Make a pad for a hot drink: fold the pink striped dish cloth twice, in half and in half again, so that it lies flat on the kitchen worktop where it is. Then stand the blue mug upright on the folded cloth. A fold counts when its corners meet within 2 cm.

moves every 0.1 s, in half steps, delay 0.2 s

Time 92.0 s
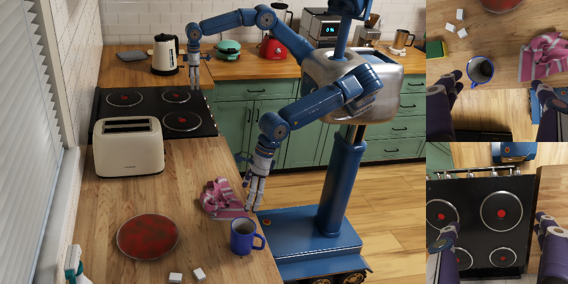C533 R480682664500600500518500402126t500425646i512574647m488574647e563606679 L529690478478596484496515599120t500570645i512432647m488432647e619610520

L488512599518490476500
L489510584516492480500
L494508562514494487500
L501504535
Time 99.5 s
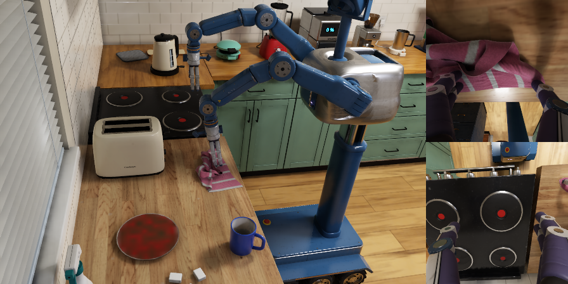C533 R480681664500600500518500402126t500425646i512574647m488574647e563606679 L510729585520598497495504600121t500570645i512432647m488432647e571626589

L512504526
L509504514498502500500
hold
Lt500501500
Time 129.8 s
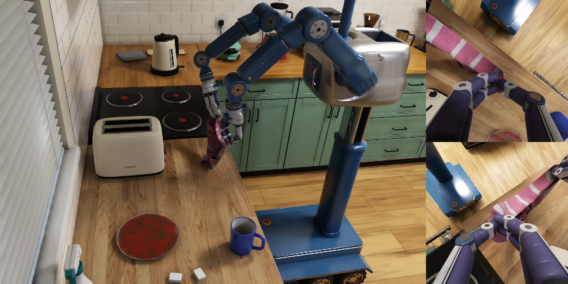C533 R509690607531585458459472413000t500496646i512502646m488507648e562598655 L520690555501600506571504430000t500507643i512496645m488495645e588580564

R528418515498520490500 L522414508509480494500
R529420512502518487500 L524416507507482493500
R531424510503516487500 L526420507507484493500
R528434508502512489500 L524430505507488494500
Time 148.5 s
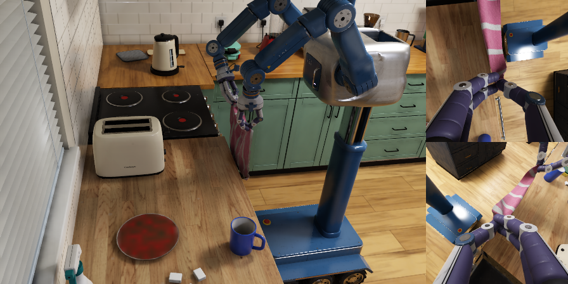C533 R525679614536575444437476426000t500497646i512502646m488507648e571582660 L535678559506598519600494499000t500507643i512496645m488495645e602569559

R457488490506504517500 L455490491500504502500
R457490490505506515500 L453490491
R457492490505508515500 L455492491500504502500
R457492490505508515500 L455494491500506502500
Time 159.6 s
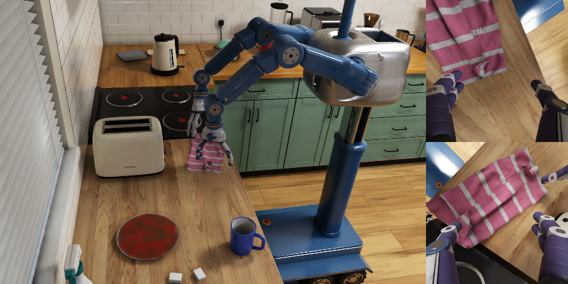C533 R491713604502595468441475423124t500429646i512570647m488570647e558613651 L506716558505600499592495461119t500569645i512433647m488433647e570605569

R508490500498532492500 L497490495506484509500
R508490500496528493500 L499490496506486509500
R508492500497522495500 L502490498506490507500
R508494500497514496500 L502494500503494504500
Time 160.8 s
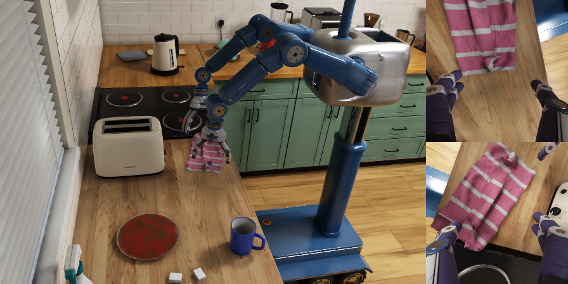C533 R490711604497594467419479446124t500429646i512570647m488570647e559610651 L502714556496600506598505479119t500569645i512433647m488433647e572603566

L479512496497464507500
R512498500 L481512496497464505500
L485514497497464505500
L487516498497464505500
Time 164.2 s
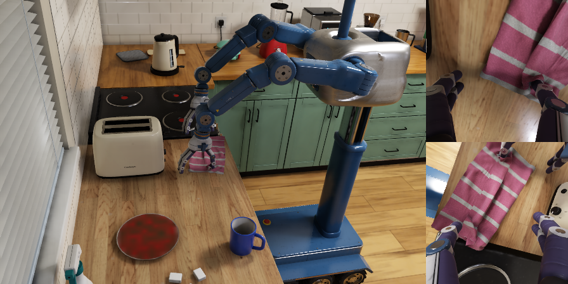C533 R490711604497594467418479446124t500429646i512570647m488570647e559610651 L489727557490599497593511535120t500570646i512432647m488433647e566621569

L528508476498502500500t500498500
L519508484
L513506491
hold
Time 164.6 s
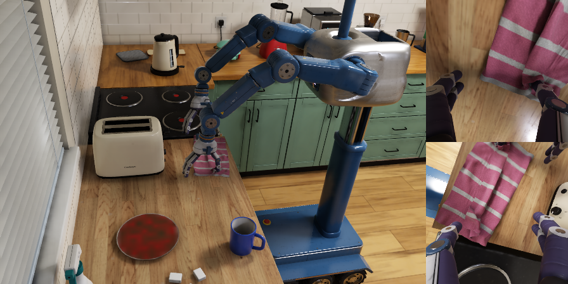C533 R490711604497594467418479446124t500429646i512570647m488570647e559610651 L494727552491600497593509535120t500570645i512432647m488433647e567618566

Lt500497501
hold
R518498496497502495500 L506504499
R529502494495504487500 L506500499t500497502
R541506492495508476500 L506496499499502504500
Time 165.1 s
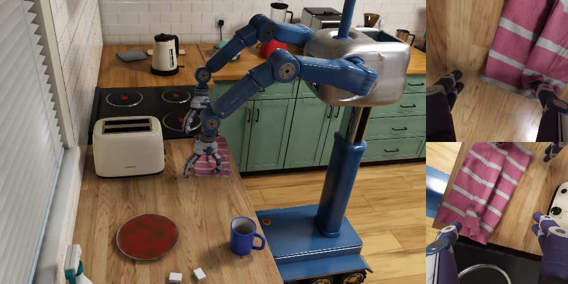C533 R490711604498594467418479446124t500429646i512570647m488570647e559610651 L495727551491600497593509535120t500570645i512432647m488433647e567618565

R549510492494510471500 L505494497
R554512493494512469500 L505490497t500497501
R558514494493512467500 L508488498
R553524491494510471500 L510488500t500500499
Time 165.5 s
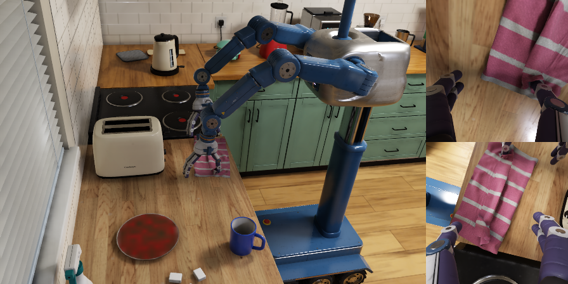C533 R496712602510593464412491452124t500429646i512570647m488570647e558612651 L494727551490599497593510535118t500568646i512432647m488433647e568617565

R550540486496508478500 L513488502t500502499
R541550481497504486500 L515490501
R533548481 L516494501
R526534488499500496500 L516498501
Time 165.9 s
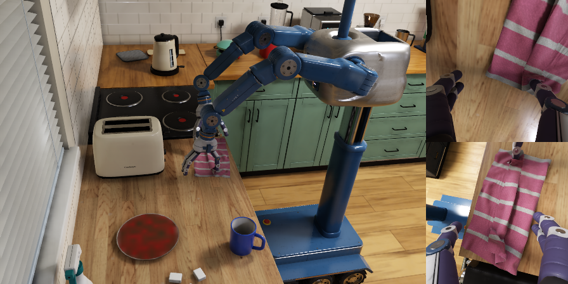C533 R504718599523589460409505459124t500429646i512570647m488570647e556617651 L493723550489599496593512534118t500568646i512432647m488433647e568615565

R522514498
hold
hold
hold
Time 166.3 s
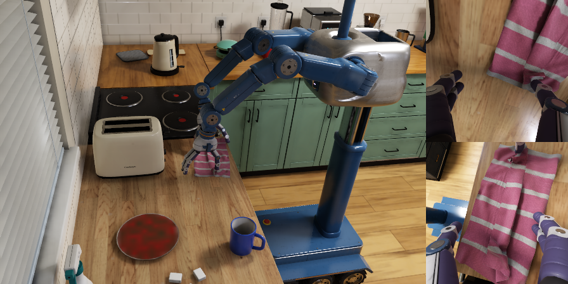C533 R505724596524588459409506459124t500429646i512570647m488570647e555623650 L493722550489599496593512534119t500569646i512432647m488433647e568613565

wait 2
R522504506 L516506501
hold
L517504503
hold
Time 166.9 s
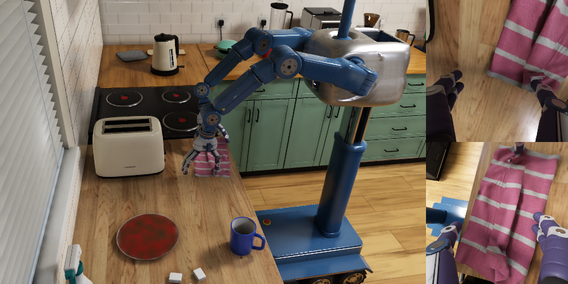C533 R505724596523588459409505459124t500429646i512570647m488570647e555623650 L493722550489599496593512534119t500569646i512432647m488433647e568614565

hold
R522506506
R524510507
R524514507
R524514507
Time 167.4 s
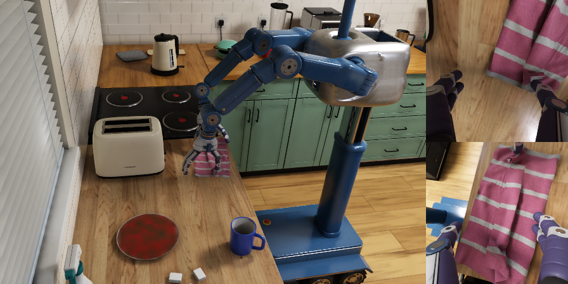C533 R505724596523588459409505459124t500429646i512570647m488570647e555624650 L493723550489599496593512534119t500569646i512432647m488433647e568613565

R524516507
R524516507501500496500
R524516505
R524502507
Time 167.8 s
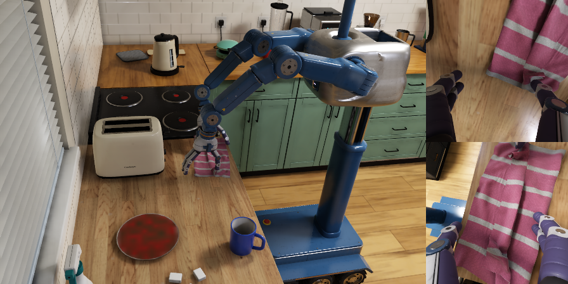C533 R505727597523588459409505459124t500429646i512570647m488570647e555626651 L493723550489599496593512534119t500569646i512432647m488433647e568613565

R528502508m500501500
hold
hold
hold
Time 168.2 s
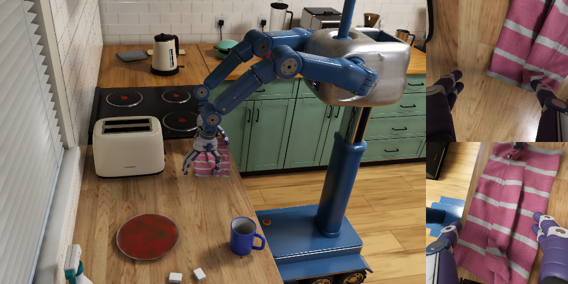C533 R505726596523588459409505459124t500429646i512570647m488570647e555626651 L493723550489599496593512534119t500569646i512432647m488433647e568613565

hold
R526508507
R524512507
hold
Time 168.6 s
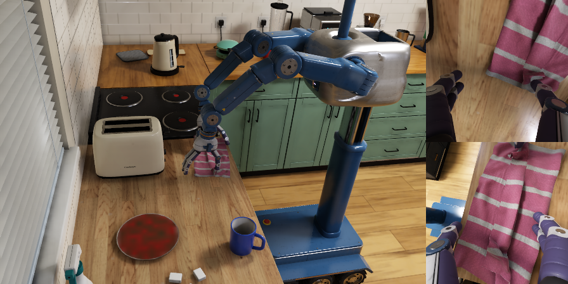C533 R505727596523588459409505460124t500429646i512570647m488571647e555626650 L494723550489599496593512534119t500569646i512432647m488433647e568613565

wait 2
R531510510
R531514510
R531516510
R531518512
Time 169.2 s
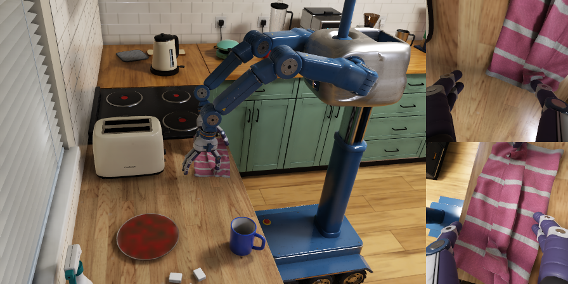C533 R504727596522588459409504459124t500429646i512570647m488570647e555627651 L494723550489599496593512534119t500569646i512432647m488433647e568613565

R533520512
Rm500501500
hold
Rm500502500
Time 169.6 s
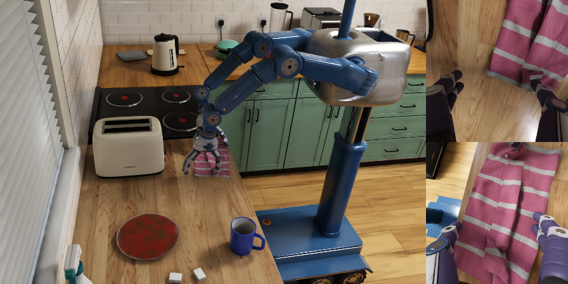C533 R503727596521588458409503459124t500429646i512570647m488570647e555627651 L494722550489599496593512534119t500569646i512432647m488433647e568614565

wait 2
R540522514 L520516506502500491500
L524530509503500485500
R540524514m500501499 L522532516503500487500
R540526514 L516522519
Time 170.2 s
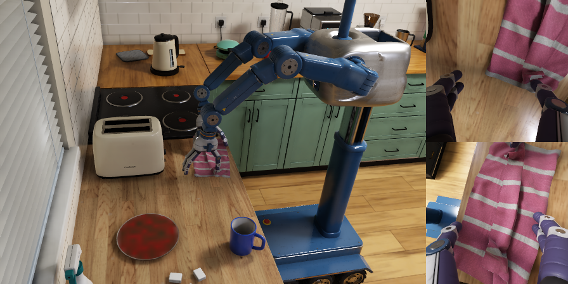C533 R503727596521588458409502459124t500429646i512570647m488571647e555627651 L494723550490599497593511534119t500569646i512432647m488433647e568614565

L520514516
R544526517
hold
R544528515
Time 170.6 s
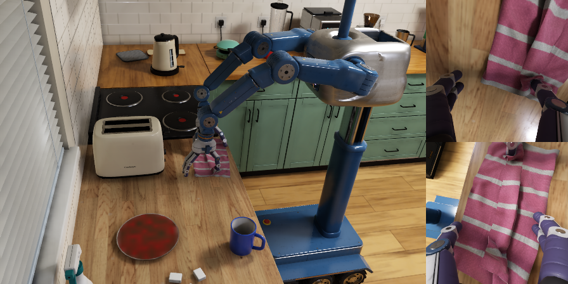C533 R503728595520588458409501459124t500429646i512570647m488570646e555628651 L494726553494600498594507535119t500569646i512432647m488433647e567619566

hold
Rm500500501
R546528517
R546530517
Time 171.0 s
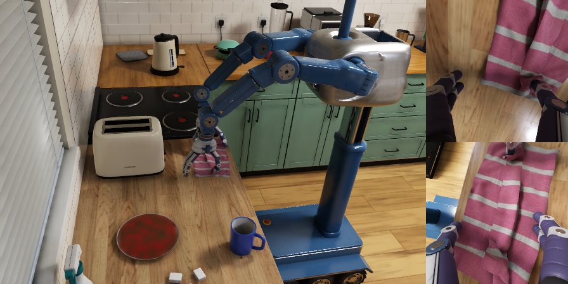C533 R503728595519588458409501459125t500429646i512570647m488571646e555628651 L494726553494600498594507535119t500569646i512432647m488433647e567619566

L521510502
R549530519 L519512502501500494500
hold
R551532520
R551532520
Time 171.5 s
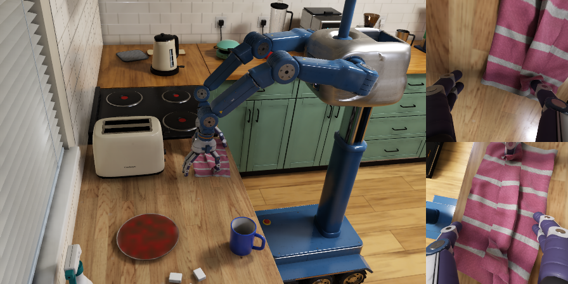C533 R502728595519588457409500459124t500429646i512570647m488571647e555628651 L494726553494600498594507535119t500569646i512432647m488433647e567619566

hold
hold
R551534518 L526518507
L526522509
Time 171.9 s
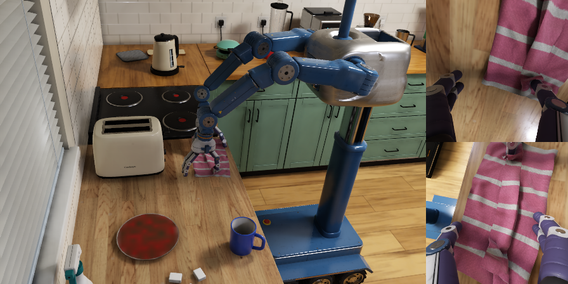C533 R502728595519588457409500459125t500429646i512570647m488571647e555628651 L493726553494600498594507535119t500569646i512432647m488433647e567620566

R551534520 L526524507
Rm500499501 L523524503
L525522503
L525512503
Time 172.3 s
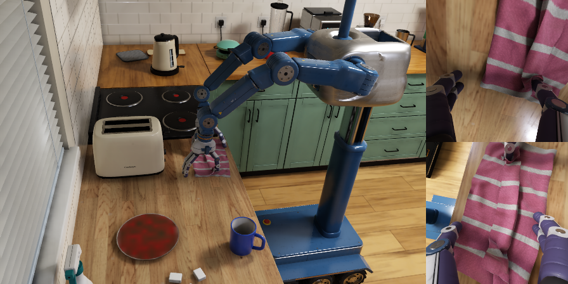C533 R502728595518588457409499459125t500429646i512570647m488571647e555628651 L493728553494600498594506535119t500569646i512432647m488433647e566621567

hold
hold
Rm500498500
Rm500499500
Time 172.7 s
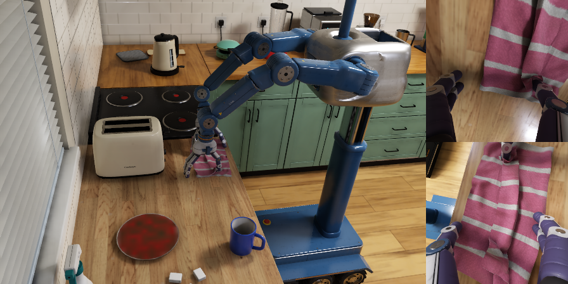C533 R502728595518588457409499459125t500429646i512570647m488571647e555628651 L495728554496600498594504535119t500569645i512432647m488433647e566621566

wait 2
L516510501
R553536520m500498501 L518508496500500500500
L521508492t500498501
R553534522m500498501 L524508487
L523508485t500498501
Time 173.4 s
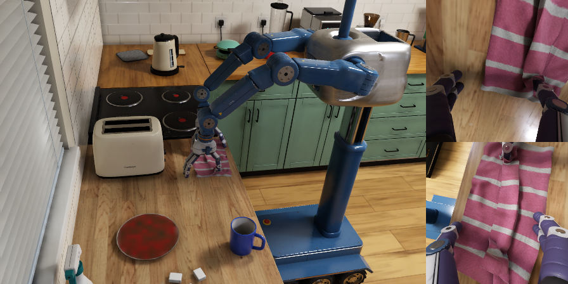C533 R502728595518588457409499459125t500429646i512570647m488571646e555629651 L494728553495600498594505535121t500570645i512432647m488433647e567621566

R553536522 L523508485
L524508487500500500500t500498500
R553536522506500480500 L522508489
R555536521 L518508490
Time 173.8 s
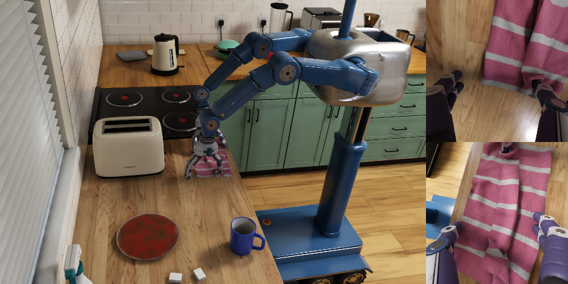C533 R502728595518588457409499459124t500429646i512570647m488570646e555629651 L496728550495600498593506535119t500569646i512432647m488433647e567618564

hold
hold
Lt500501500
hold
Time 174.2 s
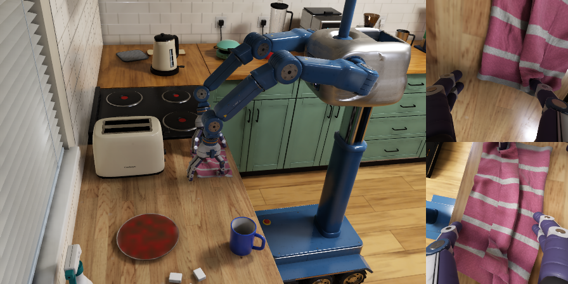C533 R501728595518588457409499459124t500429646i512570647m488570646e554629651 L499728548495600499593505535118t500568645i512432647m488433647e568618563

L505506497
L507504494
L511502492t500501500
L512500489t500501500
Rm500500501 L512500487
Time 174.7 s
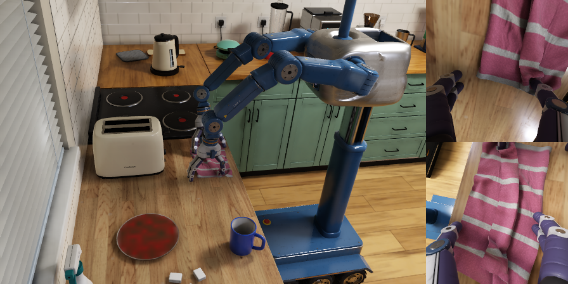C533 R501728595518588457409499459124t500429646i512570647m488570647e554629651 L499728548495600499593505535119t500569645i512432647m488433647e568617562

L512500487498500502500t500501500
L512500487498500502500
L510500490
Rm500501500 L509502492
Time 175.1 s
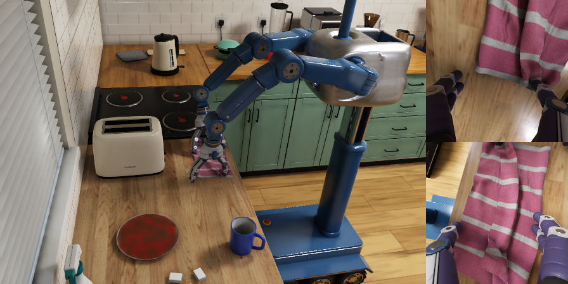C533 R501728595518588457409499459124t500429646i512570647m488569647e554629651 L501728545494600498593506535120t500569645i512432647m488433647e569616561

L505502495
hold
Rm500501500 Lt500499501
hold
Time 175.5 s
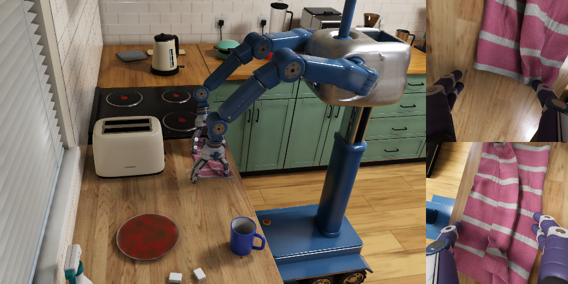C533 R501728595518588457409499459124t500429646i512570647m488570647e554629651 L502728544494600498593506535120t500570645i512432647m488433647e569615560

R555528521 L502498500
R553504518 L502492500
R551484510502500481500 L502488500498500502500t500499500
R549476492492506481500m500499500 L503486504
R550480475482510481500 L506486507
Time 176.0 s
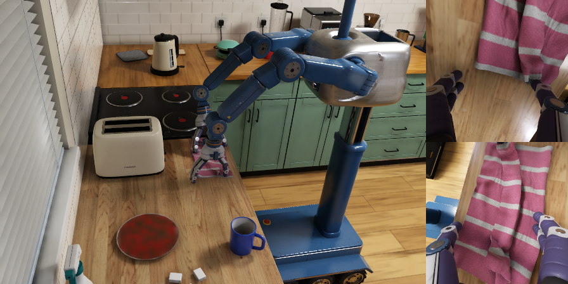C533 R502726595521588458409502459125t500429646i512570647m488571647e555628651 L501727544494600498593506535119t500569646i512432647m488433647e569614560

R550490463476512481500 L506490509
R544496456472512481500 L506494509500502500500
R539500451472514481500 L504498509
R536506458474512485500 L502500510
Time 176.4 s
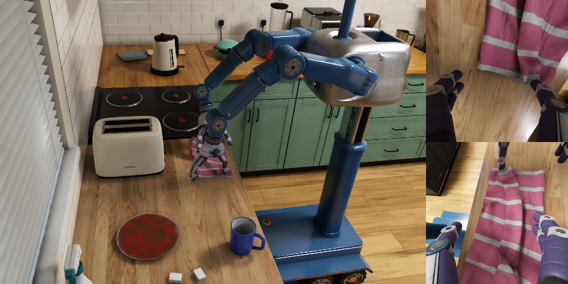C533 R508721586526577442406507466124t500429646i512570647m488571647e555626650 L501725546493600497594507535119t500569646i512432647m488433647e570612561

R532518475483508489500 L501504514
R527524492491504494500 L501506516
R521516502 L504504511
hold
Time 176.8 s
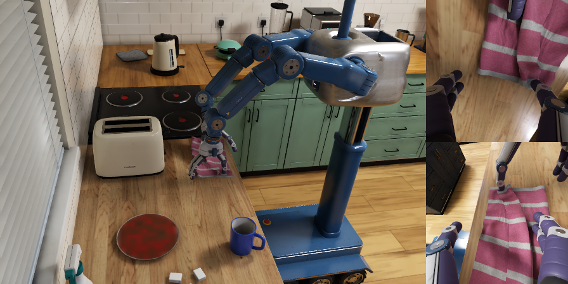C533 R511724579528568432405510471124t500429646i512570647m488571647e555632649 L500726548493600498594507534119t500569646i512432647m488433647e569613563

hold
hold
hold
hold
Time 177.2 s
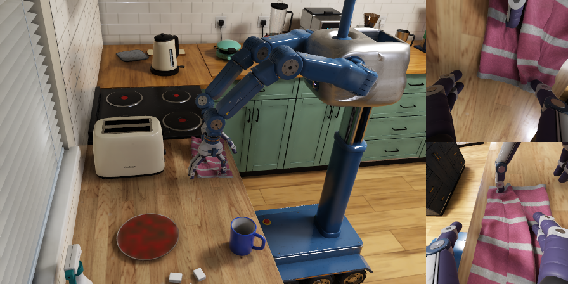C533 R511725579527567431405509472124t500429646i512570647m488571647e555633650 L500726548493600498594507534119t500569646i512432647m488433647e569613563

L511498502
R522500506
hold
hold
L509498502
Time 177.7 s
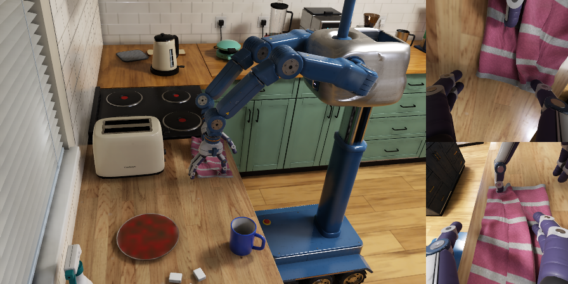C533 R511725579527567431405509472124t500429646i512570647m488571647e555632650 L500726549493600498594507534119t500569646i512432647m488433647e569613563

R520500506
R515502503498500500500
R513504502
R513504502498500502500
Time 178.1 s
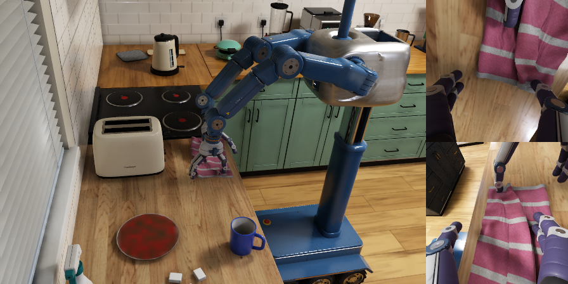C533 R511725579527567431405509472124t500429646i512570647m488571647e555632650 L500726549493600498594507534119t500569646i512432647m488433647e569613563

R513504503498500502500
R513504502496500503500
R515506503
R520510506
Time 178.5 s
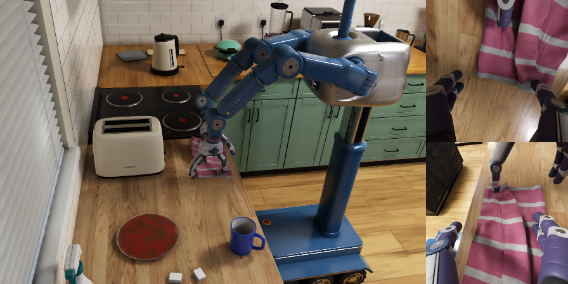C533 R509726578524567430404505472124t500429646i512570647m488571647e555635650 L500726549493600498594507534119t500569646i512432647m488433647e569613563

R524514507
R524500507
hold
hold
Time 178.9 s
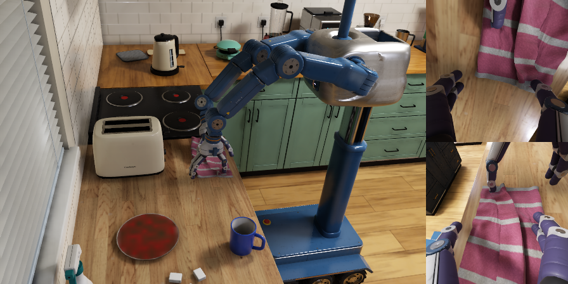C533 R508727577523566429404503472124t500429646i512570647m488570647e555636650 L501726549493600498594507534119t500569646i512432647m488433647e569613563

hold
hold
hold
hold
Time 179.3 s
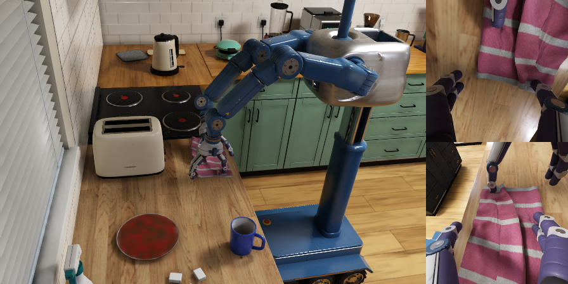C533 R508726578523567429404504472124t500429646i512570647m488571647e555635650 L500726549493600498594507534119t500569646i512432647m488433647e569613563

L504502501
L502508502
L505510503
L507510503500498500500
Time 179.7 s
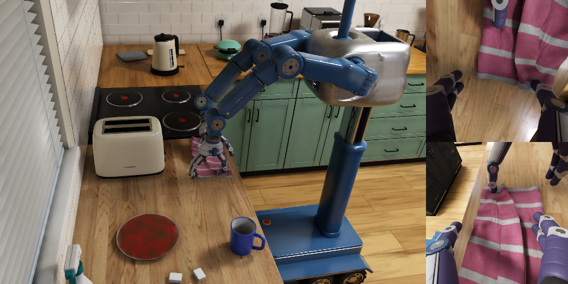C533 R508726578524567429404504472124t500429646i512570647m488571647e555635650 L500727549493600498594507534119t500569646i512432647m488433647e569613563

R524500507 L508498500500500500500
hold
R524502507
L504498501
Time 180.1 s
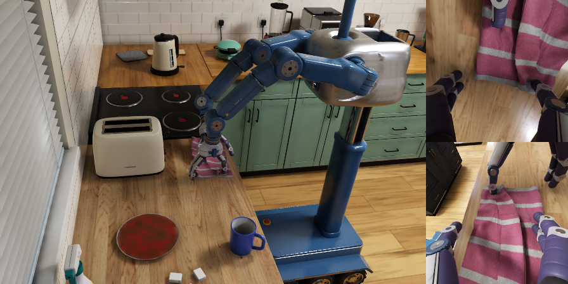C533 R508726578524567429404504472124t500429646i512570647m488571647e555636650 L500727549494600498594506534119t500569646i512432647m488433647e568614563

hold
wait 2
L508498498
L513498495
L517498494
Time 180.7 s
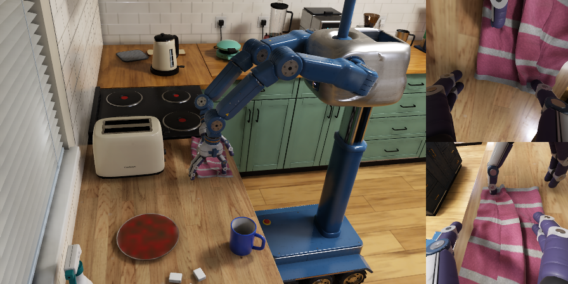C533 R508726578524567429404504472124t500429646i512570647m488571647e555635650 L500727549494600498594507534119t500569646i512432647m488433647e569614563

L521500494t500500499
L523498493
L525498491
L523498491
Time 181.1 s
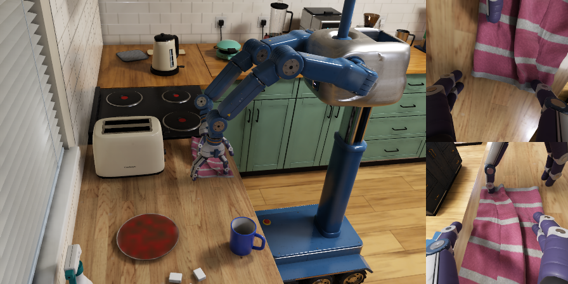C533 R508726578524567429404504472124t500429646i512570647m488571647e555635650 L503727548494600498594507534119t500568646i512432647m488433647e570612562

L521498492
L519500494
L516500497t500501501
hold
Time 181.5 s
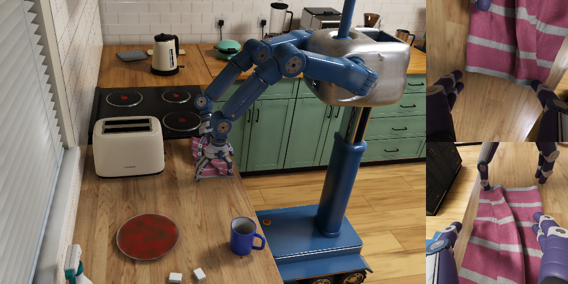C533 R508726578524567429404504472124t500429646i512570647m488571647e555635650 L506728546494600498594507534119t500569645i512432647m488433647e571610561

L508498498
hold
hold
R524504507 L502482502500496502500
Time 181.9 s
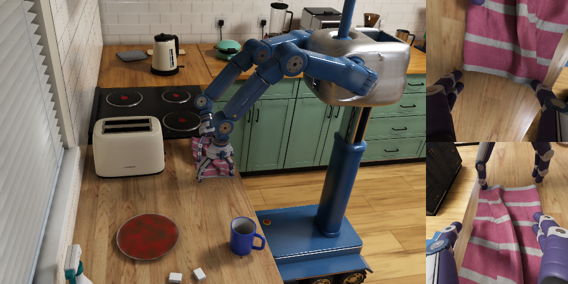C533 R508726578524567429404504472124t500429646i512570647m488571647e555635650 L508728546494600498594507534119t500569646i512432647m488433647e571609560

L501464506500492502500
R526504509 L500466508498482500500
L500480510498472500500
L497488513500466500500
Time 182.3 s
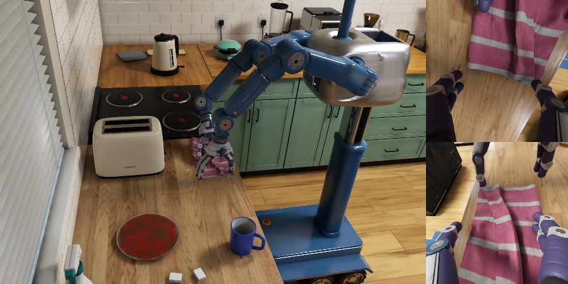C533 R508726577524567429404504472124t500429646i512570647m488571647e555636650 L507723546493600498592507538120t500570646i512432647m488433647e572606560

R524504507 L495490515500464500500t500499500
L495494515500464500500
L495494517500464500500
R528504508 L497494517500464500500
